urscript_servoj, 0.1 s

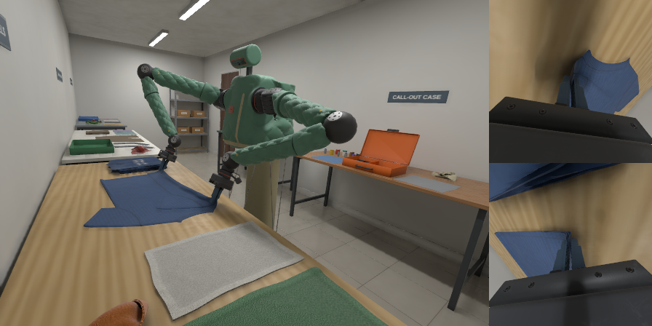R joints -66 146 8 137 7 -50 52, 518 -309 832, 46 0 -89, -89 0 -46, 6. L joints 67 71 -109 136 23 -64 -4, 518 312 828, 46 0 -89, 89 0 46, 5. Torso joints 758. Base. Camera 1086 1146 1264, -65 -72 -24, -75 66 6
servoj([-1.1559, 2.5519, 0.1337, 2.3869, 0.1145, -0.8807, 0.9030]) # right
rq_move(241) # right
servoj([1.1631, 1.2403, -1.8999, 2.3818, 0.4011, -1.1222, -0.0681]) # left
rq_move(243) # left
set_torso([0.758])
set_base([0.000, 0.000, 0.0000])

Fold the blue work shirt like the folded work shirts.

servoj([-1.1559, 2.5522, 0.1332, 2.3884, 0.1155, -0.8819, 0.9024]) # right
rq_move(199) # right
servoj([1.1630, 1.2401, -1.8996, 2.3801, 0.4028, -1.1199, -0.0688]) # left
rq_move(199) # left
set_base([0.000, 0.000, -0.0001])
